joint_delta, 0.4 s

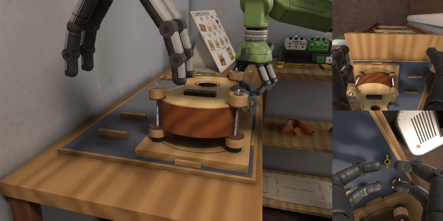R joints -21 -39 51 90 134 129 4, 335 -100 53, 0 0 -100, -87 49 0, 18, tips 19 -17 131, 18 17 130, -18 17 130, -18 -17 130. L joints 26 -4 72 50 72 -162 -134, 478 396 220, 0 0 -100, 100 0 0, 126, tips 18 71 147, 18 -71 147, -18 -71 147, -18 71 147. Torso joints 774. Base. Camera 324 726 293, 28 -90 -34, -95 -30 0

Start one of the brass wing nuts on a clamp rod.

R511502474508523467528501t500500500i500500500m500500500r500500500 L500500499500500500500499t500500500i500500500m500500500r500499500 B500500500
